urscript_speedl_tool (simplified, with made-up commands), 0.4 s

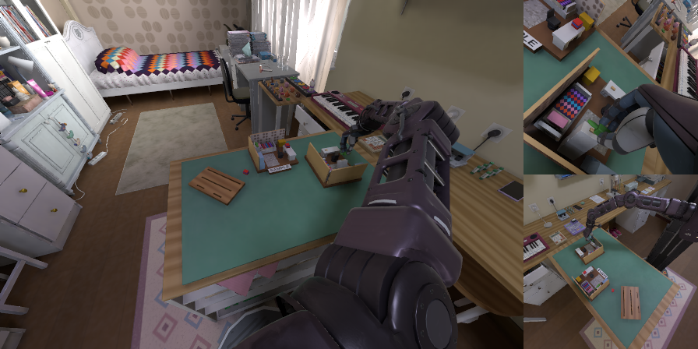R 350 456 571, 6 97 -24, -22 25 94, 6, tips 12 30 104, 20 48 105, 5 49 105, -9 35 47, -18 36 43. Base. Head -38 46. Camera 603, 0 72 69, 100 0 0

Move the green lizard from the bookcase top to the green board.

speedl(in_tool([0.022, -0.082, 0.024, 0.16, 0.01, 0.03]), a=5)
rq_move(255)
set_thumb([0.000, 0.000, 0.000])
set_index([0.000, 0.000, 0.000])
set_middle([0.000, 0.000, 0.000])
set_ring([0.000, 0.000, 0.000])
set_little([0.000, 0.000, 0.000])
set_base([0.000, 0.000, 0.000])
set_head([0.00, 0.00])
